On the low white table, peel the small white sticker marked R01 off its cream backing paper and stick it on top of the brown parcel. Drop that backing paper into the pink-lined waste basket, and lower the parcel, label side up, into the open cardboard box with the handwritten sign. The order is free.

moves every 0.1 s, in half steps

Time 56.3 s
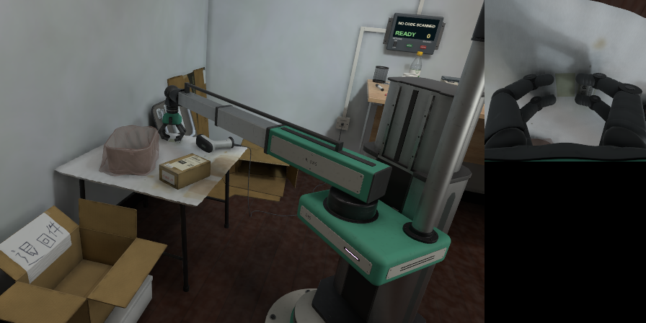C524 R419669676500600500600500497029t518477631i518522631m482522631r482477631e435607657

R500508500
R500508500
R500508500
R500510502
R500504500
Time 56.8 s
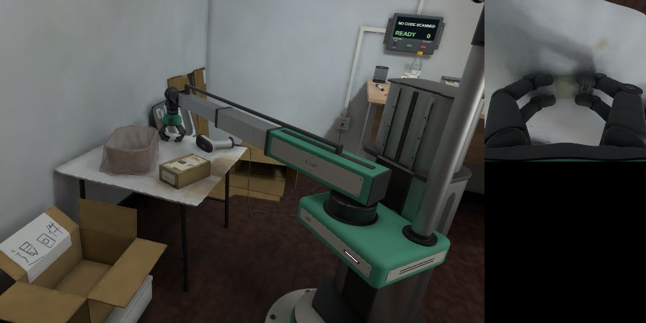C524 R419670676500600500600500497029t518477630i518522630m482522629r482477630e435609657

Rm500501502
Ri500501502r500500502
Rm500501503
Rt500500502r500500502
Rt500502502i500500502r500501502
Rt500500501i500500501m500501501r500500501
Rt500502499i500497499m500497499r500503499
Rt500503499i500495499m500495499r500505499
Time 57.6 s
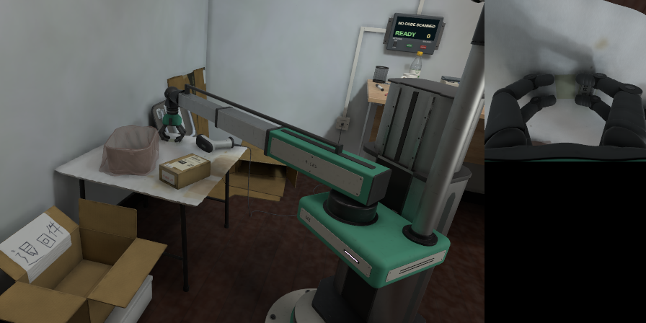C524 R419670676500600500600500497028t518478630i518522630m482522629r482478629e435609657

Ri500495499
Rm500497500
Rt500503500
hold
hold
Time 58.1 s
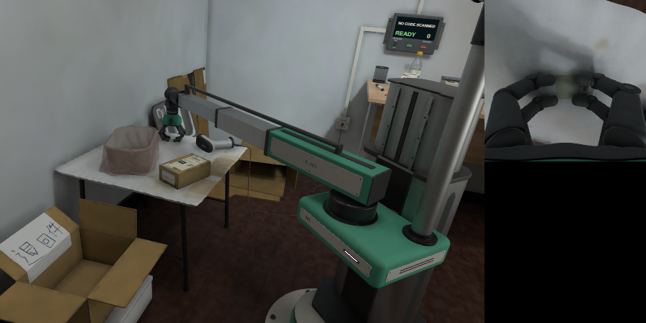C524 R419670676500600501600500497024t518480629i518520629m482517628r482481629e435609657

hold
hold
R500494502e500492502
R500480502e500478502
R500466500t500503499i500494498m500498500r500504499e500466502
R500464500i500493498e500464500
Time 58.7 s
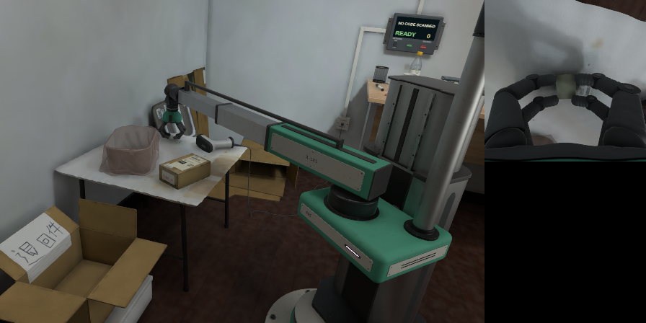C524 R419666676500600500600500497024t518481630i518521630m482517628r482482629e435605657

R500474500t500503499e500474500
hold
hold
hold
hold
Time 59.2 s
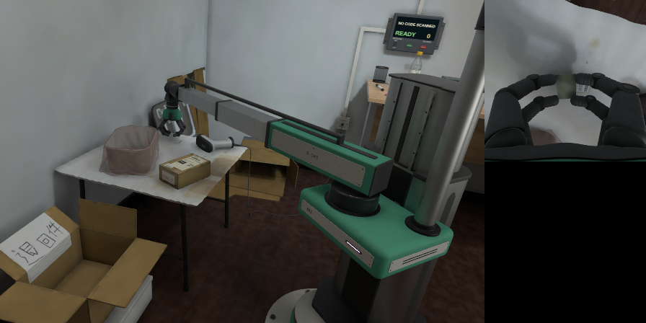C524 R419663676500600500600500497024t518481630i518521631m482515628r482482629e435602657

R500500500504492508500i500494497r500502499
R502498498511482516500
R504494498517474521500t500502499
R504490498523468527500r500501500
R504482496529464529500m500501500
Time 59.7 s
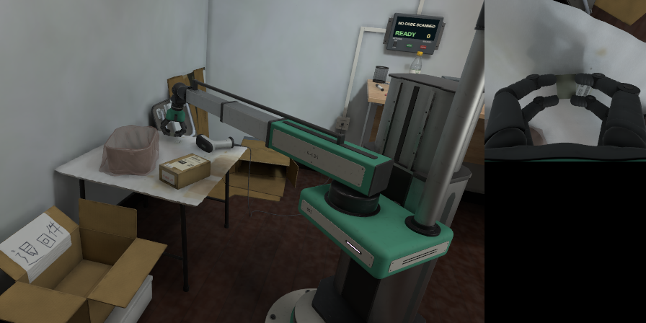C524 R419661676480597513596517521024t518481630i518521630m482515628r482482630e445602651

R504476492531464529500m500501501
R509470480533464527500
R517466463535466525500
R520460441537468525500
R521454423539470525500i500495498
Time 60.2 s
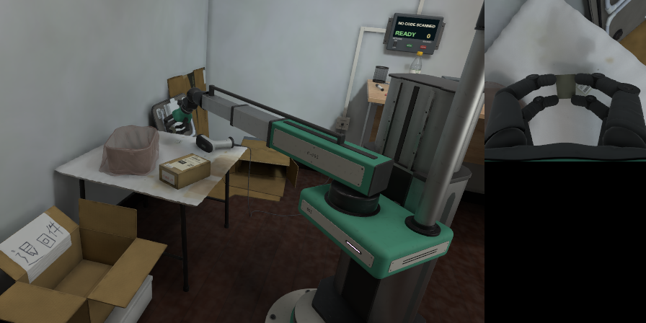C524 R421652666451581531578525557024t518481630i518521630m482516629r482482630e465602631

R521450407539472521500
R514450401539474519500
R502450396537478517500
R490452396535480515500
R478454397532484513500
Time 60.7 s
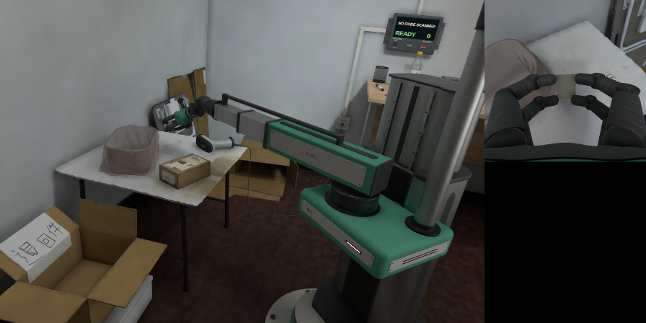C524 R422638639432559544560511579024t518481630i518521630m482516629r482482630e480602597

R464458399528486511500
R448466404524490509500
R435472408518492507500
R423482417510496506500
R415492427504498502500
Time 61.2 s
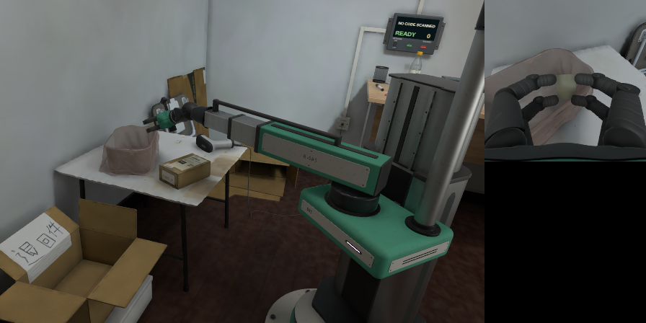C524 R405630614425546548554500584024t518481630i518521630m482516629r482482630e472602571

R420498441
R432500456
R449500470
R465500481
R484498493
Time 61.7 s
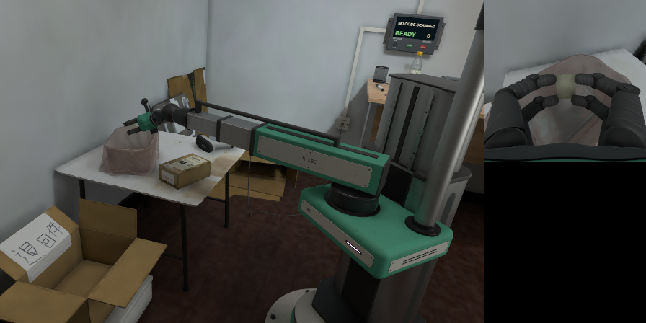C524 R390630605425546548554500584024t518481630i518521630m482516629r482482630e457602563

R494498498
hold
hold
R500500500500500500500t500501500m500501500r500500501
Rt500493505i500505505m500510507r500493504
Rt500466513i500533514m500538515r500463514
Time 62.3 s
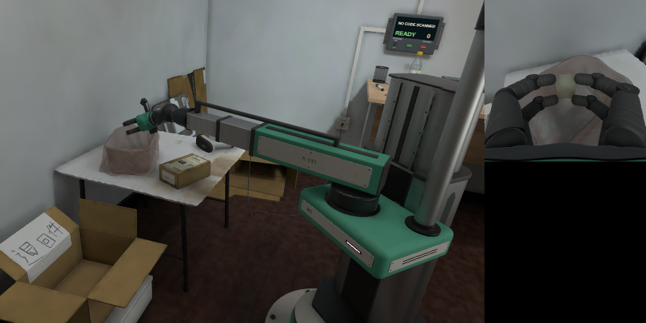C524 R389630605425546548554500584025t518479632i518520631m482519631r482480631e457602562

Rt500437505i500565508m500564509r500435508
Rt500439496i500565496m500565496r500430493
Rt500454484i500545486m500546486
Ri500521489
Ri500512492m500513491r500491493
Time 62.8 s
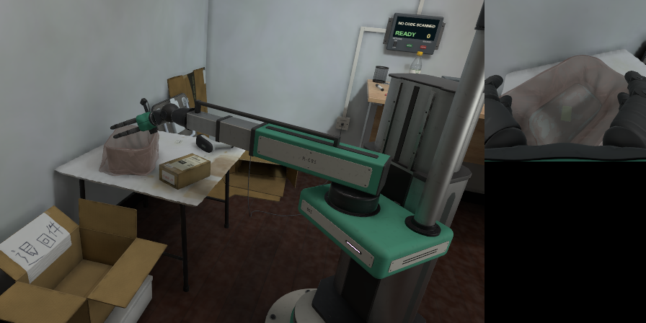C524 R389630605425546548554500584126t518402629i518595633m482595633r482402632e457602562

Rt500497498m500507495
Ri500504497r500497498
Rm500503498
R502500498500498500500t500504503i500496503m500496503r500504503
R516498489500490500500t500512510i500487508m500487508r500513508
R529496481502480502500t500512510i500487508r500513508
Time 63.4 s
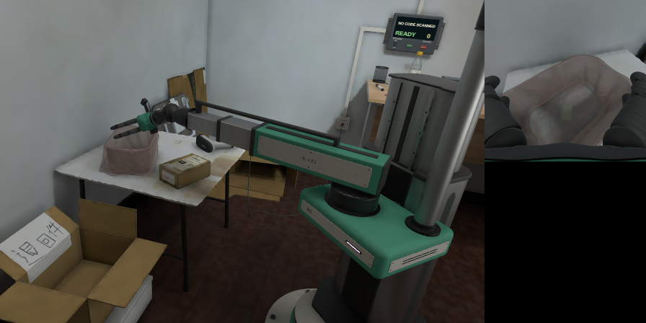C524 R391630604423546545551500586126t518404631i518596633m482596633r482404633e459602563

R545496472502468502500t500512510i500489507m500489507r500511507
R557498466500460502500t500505504i500494505r500507505
R565500462500456500500t500505504i500495504m500495504r500505504
R569502459500450500500t500503501i500496502m500496502r500504502
R573504461500448498500t500507503i500491504m500491504r500509504
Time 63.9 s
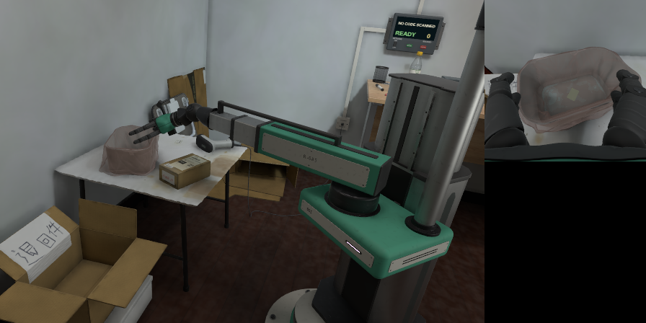C524 R404629595413545519521500598126t518415641i518585641m482585640r482415640e479602569

R575508465500446496500t500501500i500499500m500499500r500501500
R575512469500446494500
R577514471502448492500r500497499
R577516473502448492500
R577520479504448490500m500501500
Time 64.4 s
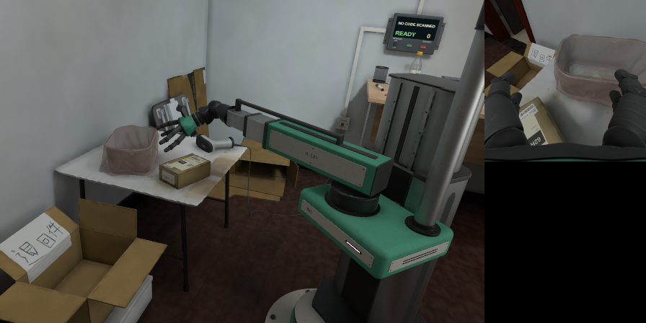C524 R427632583418550472467499595126t518417641i518582641m482582641r482417641e495602582

R577522483504448488500i500501500
R579522483506448488500
R574522487508452490500
R562520492508460490500
R548518494506468492500
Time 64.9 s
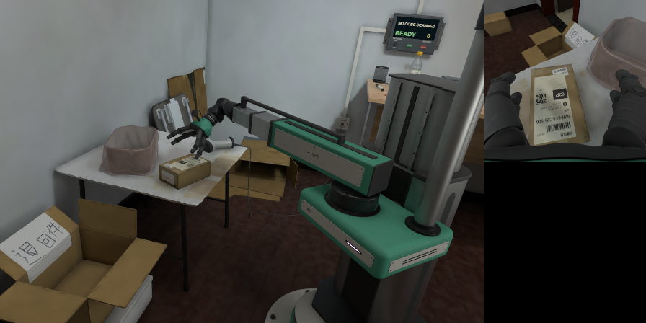C524 R448637578441558443430499571126t518417641i518583641m482583641r482417641e499602593

R534514497504478492500
R520510499504488494500
R508506502502494498500
R502502500
hold
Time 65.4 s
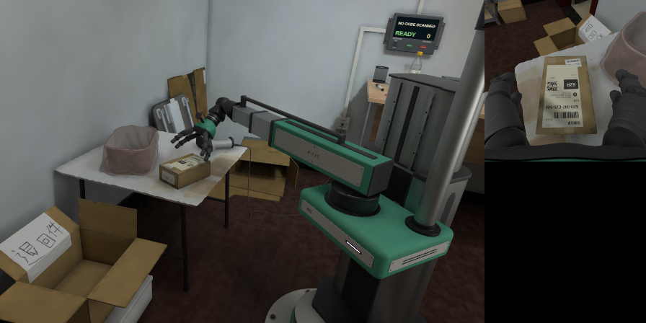C524 R453639578450561439422499563126t518417641i518583641m482583641r482417641e499602596

hold
R496512498506500496500t500504503i500494503m500495503r500505503
R492526494514500489500
R490540490519500483500t500504503i500495503m500495503r500505503
R490546488525500479500t500501500i500498501r500503501
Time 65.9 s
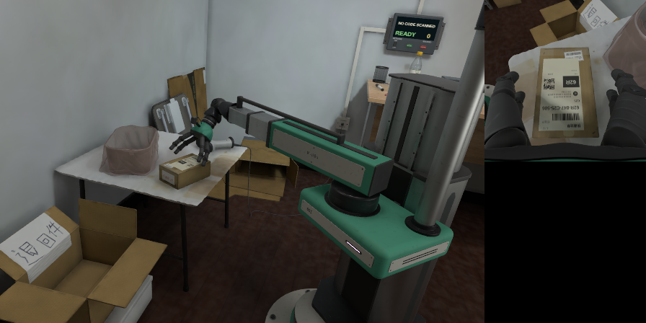C524 R452645577455570444422500562126t518421644i518578644m482579644r482421644e495602592

R490548488527500477500t500505501i500492503m500492503r500508503
R490544490527500479500t500500499i500499501m500499501r500502501
R492536492525500481500t500504502i500493503m500493503r500507503
R496528496519500485500t500499500i500503499m500503499r500497499
R498518498514500489500
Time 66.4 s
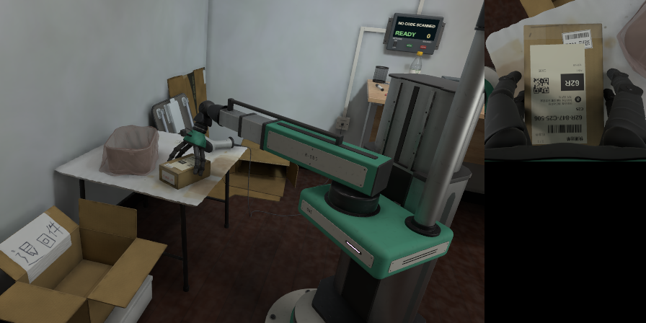C524 R450656575471589464422500562126t518424645i518574646m482574646r482426646e486602580

R498512498510500492500r500495498
Rt500499500
Rr500499500
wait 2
Rt500507502i500497502m500496502r500505502
Rt500514502i500489502m500488502r500513502
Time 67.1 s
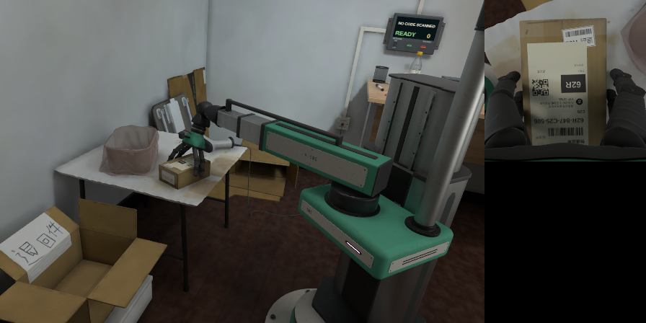C524 R450658575473590467422500562126t518423645i518577645m482577645r482422645e485602578

Ri500488501
Rt500509500i500488500m500488500r500496499
Rt500507500i500489500m500504500
Rt500500501i500495500
Rt500496501i500498501m500494501r500508502
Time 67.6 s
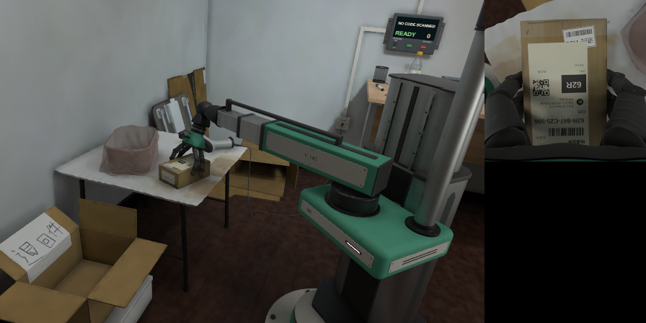C524 R450658575473590466422500562109t518437647i518562646m482570647r482423645e485602578

Rt500501502i500491502m500483502r500517504
Rt500507502i500484502m500478502r500522505
Rt500509502i500483502m500483502r500518504
Ri500483502r500514504
Rr500512503
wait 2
Rr500511503
R500498500
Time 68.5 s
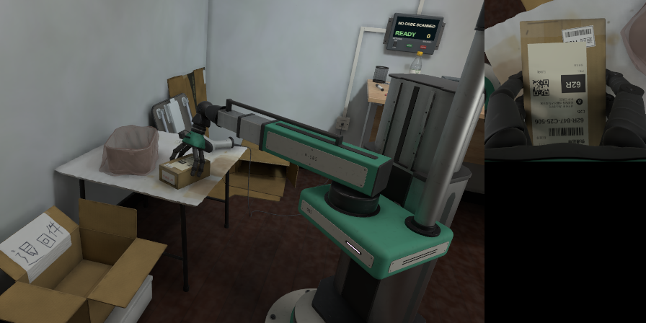C524 R450657575473590467422500562107t518437648i518560647m482560648r482436648e485602578

R500488500e498488498
R500474500e498472498
R500462500e500462500
R500458500e500460500
R500468500e502468500
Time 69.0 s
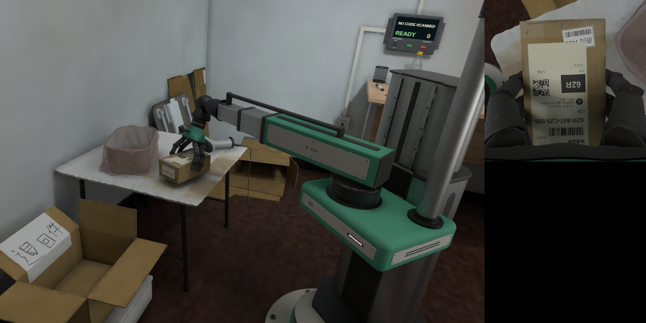C524 R450650575474590467422500562107t518437648i518560647m482560648r482436648e485595578

R502486500
hold
hold
hold
R498498498502502500500
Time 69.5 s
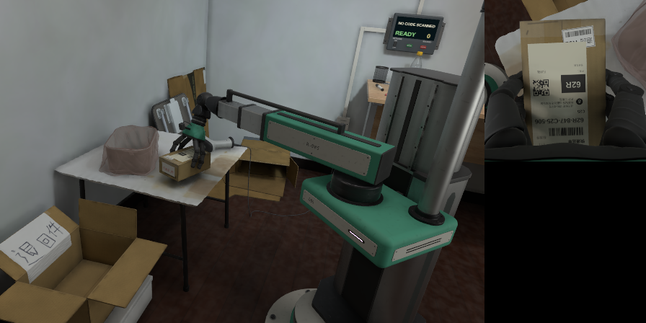C524 R450649575473590467422500562107t518437648i518560647m482560648r482436648e485593578

R489498480502506500500
R478500459500514500500
R463500433500522500500
R451500416500526500500
R445500408500528500500m500484501r500510502
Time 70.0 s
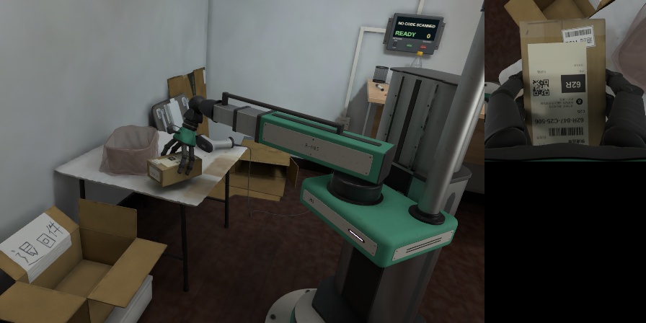C524 R441649559469591473434500575107t518437648i518560647m482560648r482436648e481593563

R441500410500530500500
R437500412500532500500
R433500414498532502500
R431498419498530502500
R429498421500530500500
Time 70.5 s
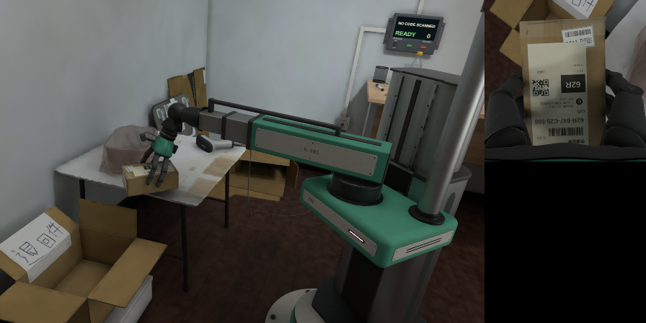C524 R422649535462591483459500591107t518436648i518559648m482559648r482436647e470593538

R425498425500532500500
R421500427500532500500
R419500431500530500500
R415498433500530502500
R414498437498530502500
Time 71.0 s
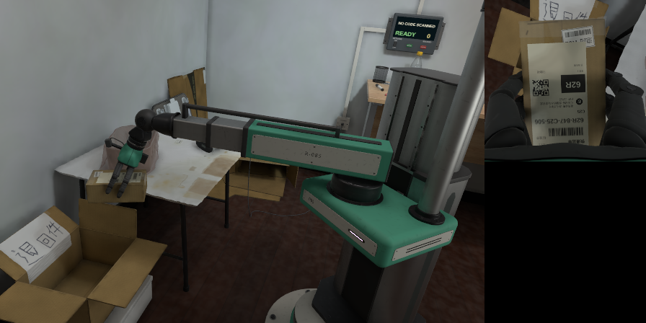C524 R399649516459591496488499599107t518436648i518559648m482559648r482436647e451593515

R412500439498530500500
R408500443500530500500
R410500447500530500500
R420498457500526502500
R435498466500520502500
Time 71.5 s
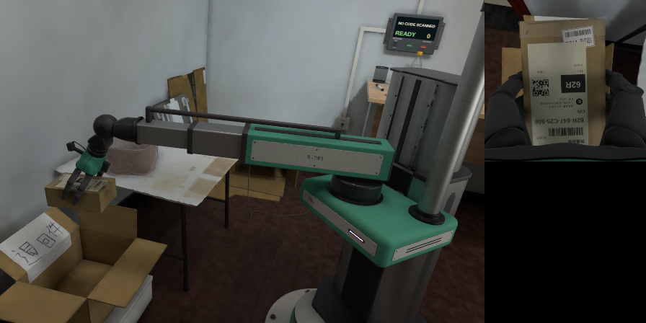C524 R376649503459591507515499599107t518436648i518559648m482559648r482436647e427593497

R453500476498514500500
R467500485498510500500
R484498493
hold
Rm500485502r500508503
hold
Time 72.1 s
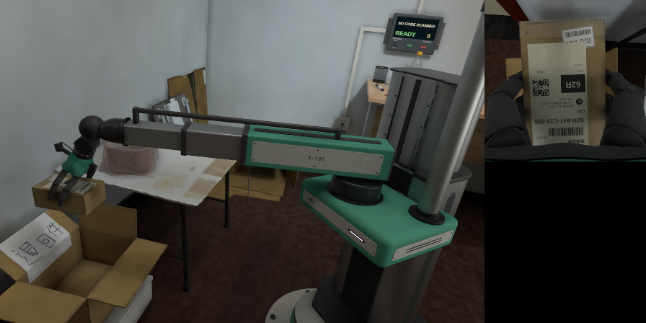C524 R370649500459591509521500598107t518436648i518559648m482559648r482435647e419593493

R500500500
hold
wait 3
R500502500
R500506500
R500512500e502514498
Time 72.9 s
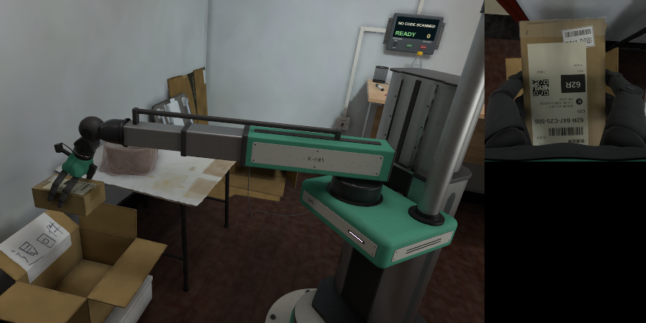C524 R369650500459591508521500598107t518436648i518559648m482559648r482434648e419593493

R502520500e502522498
R502528500e502530498
R500534500e500536498
R500540500e498538498
R500546500e496542500
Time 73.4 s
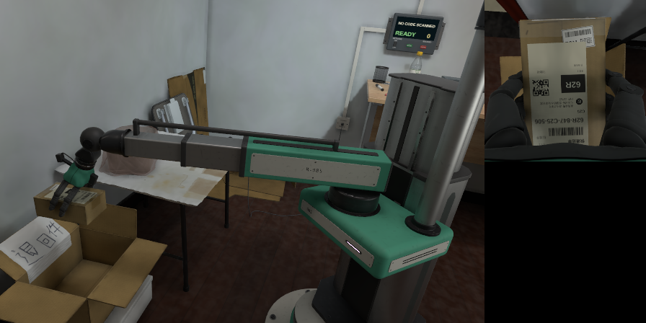C524 R369659500459591509521500598107t518436648i518559648m482559648r482434648e419601493

R500552500e494544500
R500556500e492544500
R502554500e496544500
R502552500e498542498
R500550500e500544498
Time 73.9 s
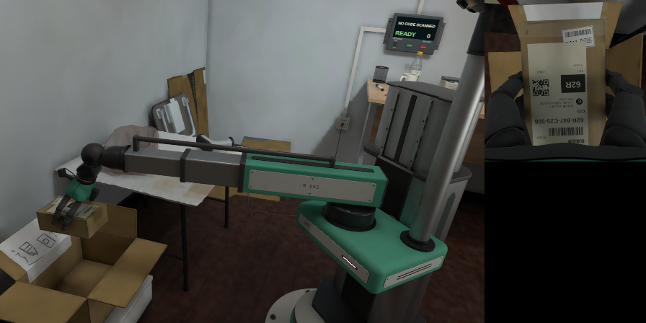C524 R370670500461592508521500598107t518436648i518559648m482559648r482434648e419614493

R500552500e498542498
R500552500e498542500
R500552500e498544500
R500552500e498544498
R500552500e498544498
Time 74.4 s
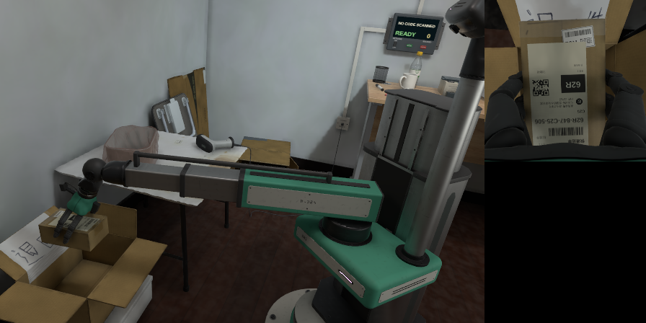C524 R369684500461592508521500598107t518436648i518559648m482559648r482434648e419627493

R500552500e498544498
R502552500e498544500
R502554500e498544500
R500550500e500544498
R500550500e498542498
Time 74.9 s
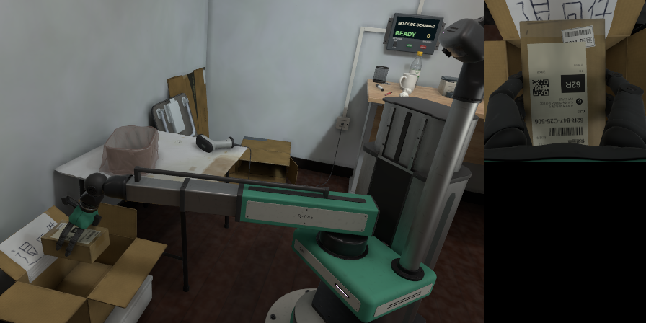C524 R369697500460591508521500598107t518436648i518559648m482559648r482434648e419639493

R500552500e498544498
R500552500e498544500
R500552500e498544500
R502552500e500544500
R502550500e500544498
